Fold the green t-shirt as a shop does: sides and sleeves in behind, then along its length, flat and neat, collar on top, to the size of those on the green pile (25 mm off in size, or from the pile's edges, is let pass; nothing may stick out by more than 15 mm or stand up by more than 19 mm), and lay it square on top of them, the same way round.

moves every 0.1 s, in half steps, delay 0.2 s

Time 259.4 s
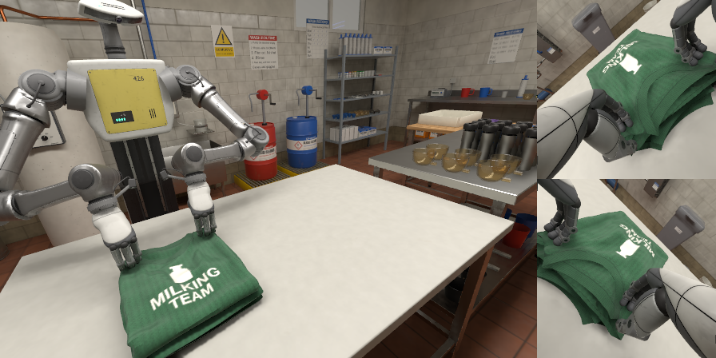C522 R397606386483597517567524430024t515531634i525570635m506570635r489571632e301566397 L439606416489597522456476587023t515469634i525430635m506430635r489429631e481557503

R494498509 L496498509
R491498512 L496498509
R491498512 L495498511
R491498512 L493498511
R491498512e494496499 L493500511
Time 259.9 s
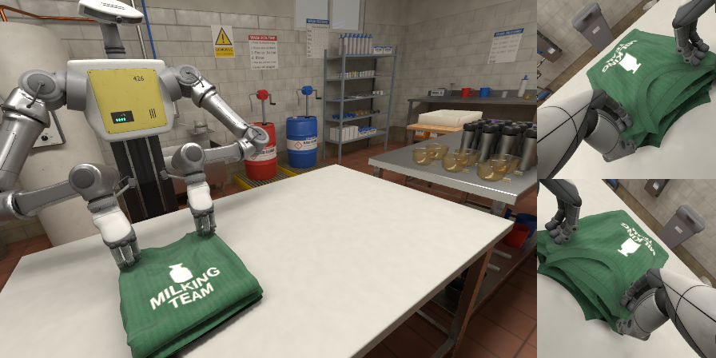C522 R396606388483597517567524430024t515531634i525570635m506571635r489571632e299566398 L438606418489597521456476587024t515469634i525430635m506429635r489429631e481557504

R491498510 L494500509
R494498509 L496498509
R494500507 L496498507
R497500505 L499498506
hold
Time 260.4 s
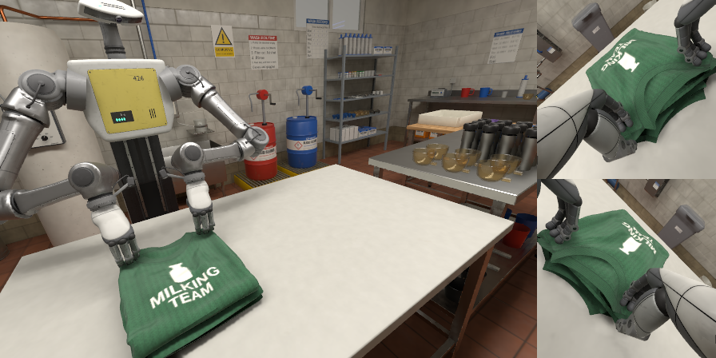C522 R394606390483597517567524430024t515531634i525571635m506570635r489571632e297566399 L437606420489597521456476587024t515469634i525429635m506429635r489429631e481558505

R499498504
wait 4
R497498503 L498498501
R497496503 L497498503
hold
hold
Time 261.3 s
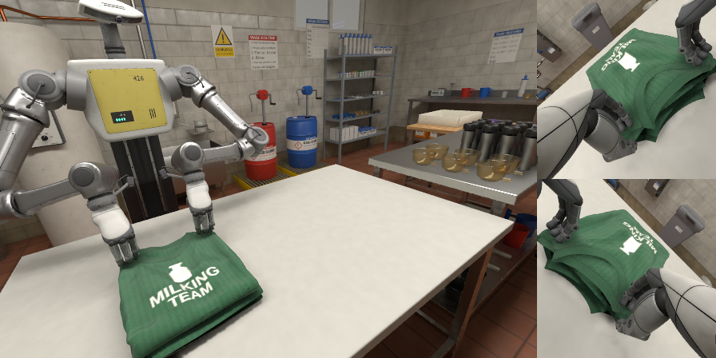C522 R393606391483597517567524430024t515531634i525571635m506570635r489571632e297566399 L437606420489597522456476587024t515469634i525429635m506429635r489429631e481558505

L500498502
hold
R500496502t500498500i500502500m500502500r500502500 L500496502t500502500i500498500m500498500r500498500
R500492502499500498500 L500492502498502500500
R500486502497498497500i500502500 L500486502494502499500
R499480504493498494500 L500478502493504496500e510490502
R499478504490498489500 L499478504487504493500e511492507
R498484501487498487500i500499500 L499484504481504492500
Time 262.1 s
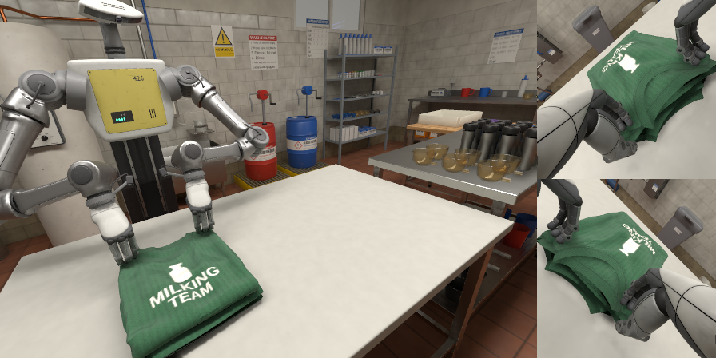C522 R394603391485598515568521430028t515529634i525573635m506572635r489573632e296566399 L437603420491598519457479588027t515471634i525428635m506428635r489427631e482557506

R496488499481500483500 L501490502478502491500
R497492497478500480500 L504492499474500488500
R497494495478500478500 L509496498474500488500
R497496493480500479500 L511498496474500488500
R500498492482500481500 L511498496478500491500
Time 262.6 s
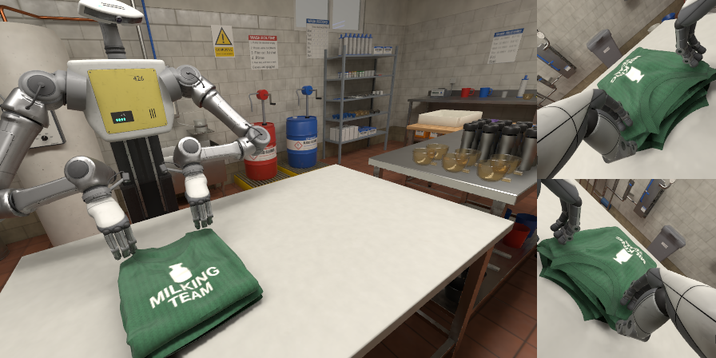C522 R394600389499600500570501429027t515529634i525572635m506572635r489573632e288567404 L438600419500600501458499591027t515471634i525428635m506428635r489427631e482559512

R499500494487500487500 L506500499483500492500
L504500501491500496500
R498500500497500497500
L500498500498500500500
hold
